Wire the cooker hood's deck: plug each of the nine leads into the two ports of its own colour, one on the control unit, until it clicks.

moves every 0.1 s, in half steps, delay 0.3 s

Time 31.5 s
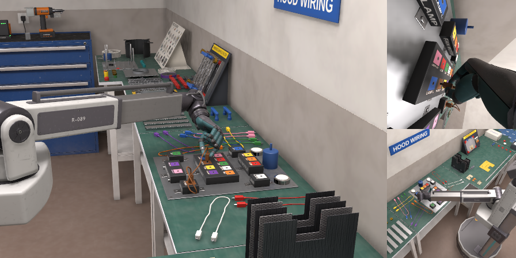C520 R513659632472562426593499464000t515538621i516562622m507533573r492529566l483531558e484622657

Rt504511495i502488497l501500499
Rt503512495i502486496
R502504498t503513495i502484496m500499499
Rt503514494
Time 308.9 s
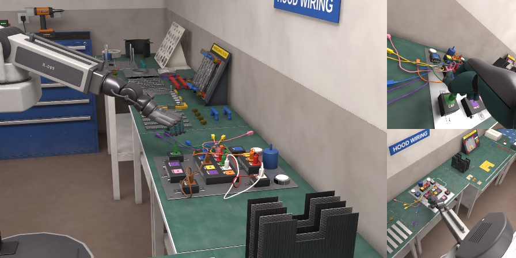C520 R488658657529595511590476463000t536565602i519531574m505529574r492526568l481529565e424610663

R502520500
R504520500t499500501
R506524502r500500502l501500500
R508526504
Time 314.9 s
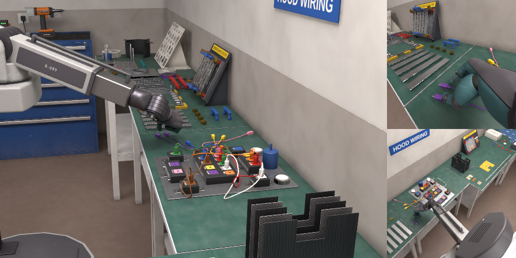C520 R472663709464576555584501554012t515525622i515568623m506537587r491531579l482532570e445618667

hold
hold
Rl500500501
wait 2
R503512518t500502500i500498500
R503526534500498500500t500504499i500497499m500500499l501500500
R503530532t501515496i502485497m500499497r500499496l501500497
R503526522t500499500i500501500m500501500r500500499l500501500
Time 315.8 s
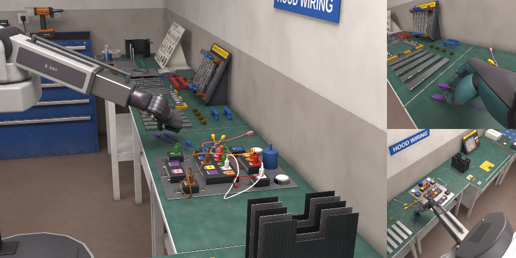C520 R473663710464576555584501554011t515526622i515569623m506536587r491532578l482532570e445618667

R504522512t501508498i501493499m500500499r500499498l500500499
R504518506t502516494i503484495m500498496r500499496l501499497
R502514502t499495502i499505501m500500501r500500501l500500502
R502512500t498490503l500501502
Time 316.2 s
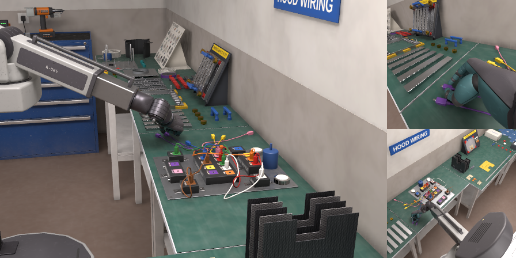C520 R473669716463576554583501555001t516533620i516563622m506536586r491531577l482532569e447623673

R502512502t497489503i497510501
Ri499504500l501500502
Rt498495501i500501500
Rt498495501
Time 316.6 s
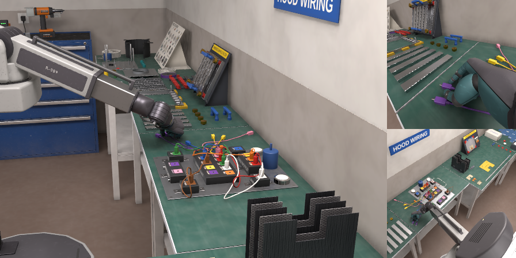C520 R473671716464576554583500555005t516531621i515566623m506536586r491531578l482532570e447625673

Rt498499501i500501500
R498502500t498503501i500498500
R498500500t499503501
Rt499504500i500497500
Rt499505500i501496500
Ri501495500
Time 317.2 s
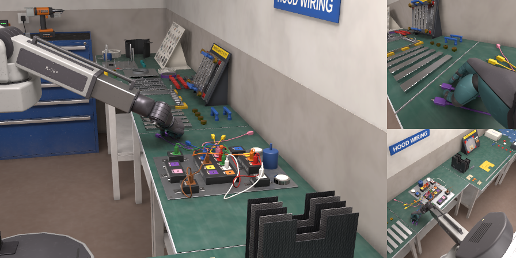C520 R473671716464576554583501555006t516531622i515567623m506536587r491531579l482532571e447625673

Rt499504500i501495499
Rt498505500i500495499
Rt499503499i500498500l500501500
Rt499509496i501492498m500499498r500499497l501500498
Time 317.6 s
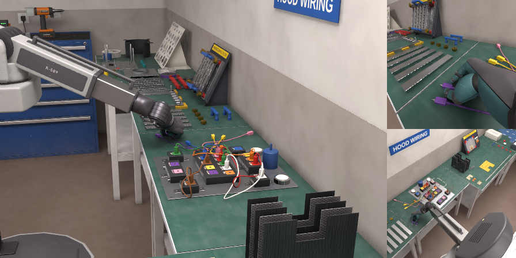C520 R473671716463576554583501555000t516535622i516563622m506536587r492531579l482532571e447625673

R502502500t500515493i502485496m500498496r500499496l501499496
Rt500514494i502486496m500498496r500499496l502499496
Rt499508497i501492498m500498496r500499496l502499496
R502498500t500506498i501494499m500498496r500499496l502500496
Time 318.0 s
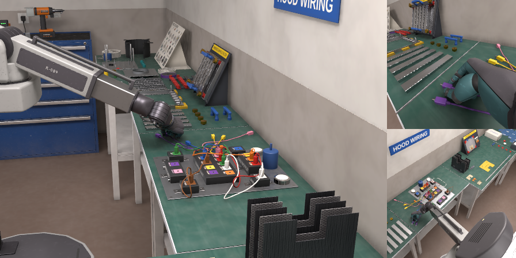C520 R473671716463576554583501555000t516537622i516560622m506536586r492531577l482532569e447625673

R502484498m500499496r500499496l501499496
R502466496m500499496r500499496l501500497
R504446490498498498500m500499496r500499496l500500497
R509432480494494494500m500499496r500499496
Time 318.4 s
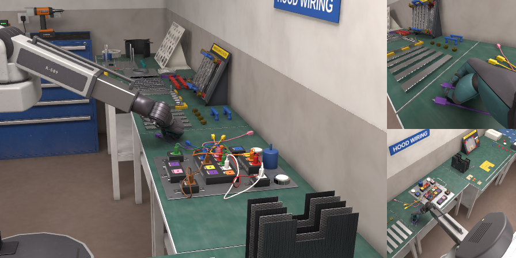C520 R473671716464576554583501555000t516537622i516561622m506533580r492530573l484531564e447624673

R515422463483486487500t500508497i501493498m500500497r500500496l500500498
R520418449473478481500t500509496i501491498m500500497r500500496
R524426437469474475500t501511496i502489497m500500497l500500498
R525438429469474473500t501512495i502487496m500500497r500500496
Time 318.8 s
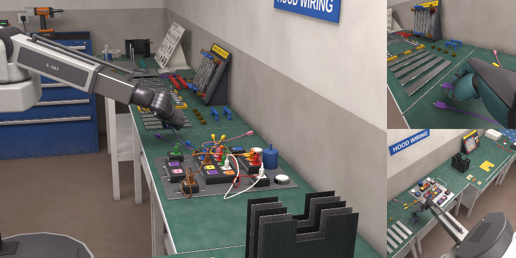C520 R474660714464578552582500557000t516537622i516560622m506532576r492529569l483531560e447615672

R525452425471474471500t502513495i502486496m500500497
R525460423471472469500t502515494i502485496
R525468421473472469500r500500498
R525474419475474467500
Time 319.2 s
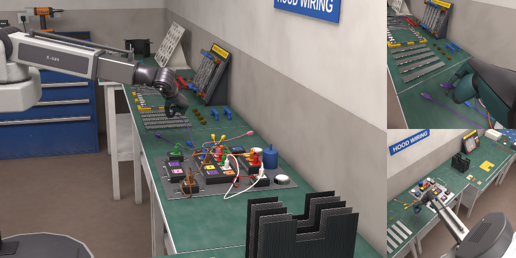C520 R480644698474593525570500572000t516537622i516560622m507532572r492528565l483530557e451592665

R521480415477474465500t502513495i502488497
R515484413479474465500t502512495i502490497
R510490410481474465500t501510496i501492498l501501500
R506496408481474463500t501509497i501494498m500500499
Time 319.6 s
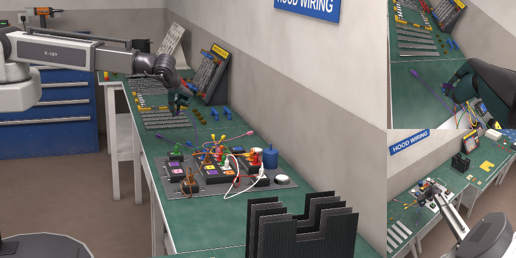C520 R485638682492600505556500583000t516537622i516559622m507532570r492528564l483530557e452585659

R500502410482474461500t501508497m501500500
R492506410484474461500i501494499m500500501r499501499l501500502
R487510412486474461500i500495499
R481516415488474460500i500494499
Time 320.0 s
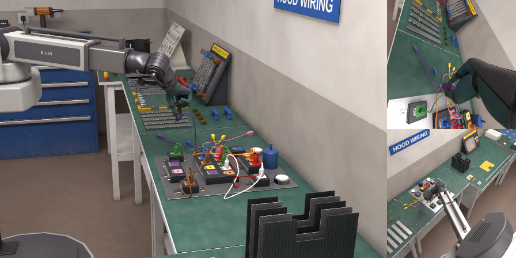C520 R489635660524597491536500593000t516536622i516559622m507532570r492529564l483531556e445584643

R479526419492474460500t501508498i500495499
R479534423492474460500m500500501r500500499
R483544431494474460500
R486550443497478466500l500500502
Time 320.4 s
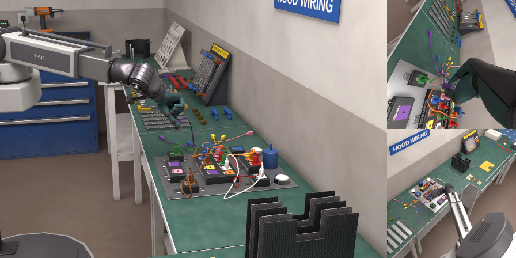C520 R486637641553584491517500599000t516536622i516560622m507532571r492529565l483531557e434591627

R492550460497486480500
R497546478
R500538492
R500528498
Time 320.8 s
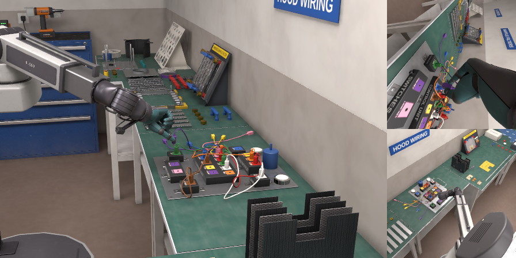C520 R483646628574567500500500600000t516536622i516560622m507532572r492529565l483531558e428605613

R500516500500500500500
hold
hold
hold
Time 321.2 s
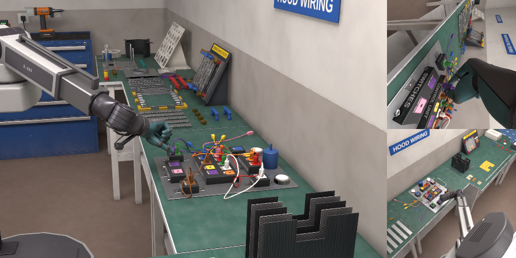C520 R483653626575566501499500600000t516536622i516560622m507532572r492529565l482531558e428610612

hold
hold
R502498500
hold
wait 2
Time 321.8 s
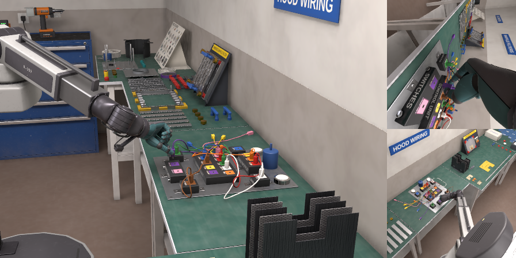C520 R483654626575566501499500600000t516536622i516560622m507532572r492529565l482531558e428610612

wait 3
R506512502500500504500t502508497m500500501l501500501
R510524502502500508500
R510524502502500508500
R506516504
R504510506
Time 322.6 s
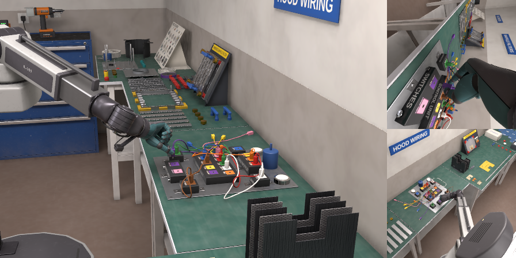C520 R483655626574567501499500600000t516536622i516560622m507532572r492529565l483531558e430612611

R504508506
R506508506
R504506504
R502504502
